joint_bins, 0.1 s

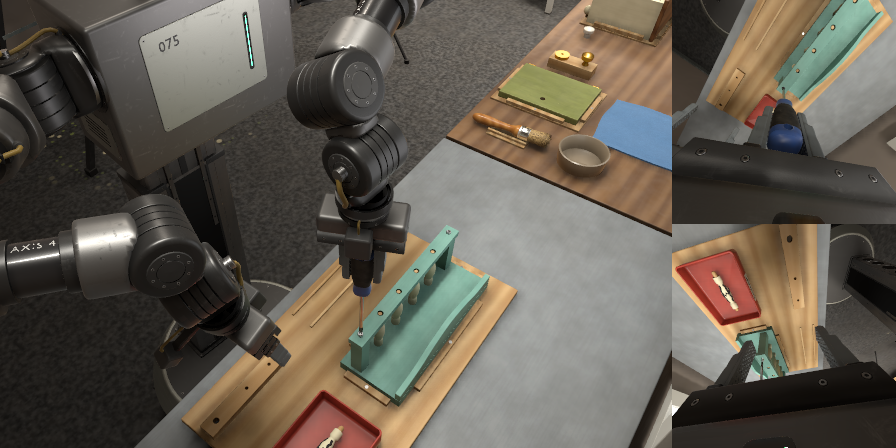R joints 102 44 -104 118 -65 13 69, 460 -209 204, -4 31 -95, -99 -13 0, 84. L joints 117 -13 -112 73 -71 33 119, 524 -63 284, 0 0 -100, 84 54 0, 32. Torso joints 816. Base. Camera 860 -433 925, -49 47 -74, 71 71 -2

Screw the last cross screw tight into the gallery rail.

128 128 128 128 128 128 128 195 127 128 127 128 129 127 126 0 128 128 128 128
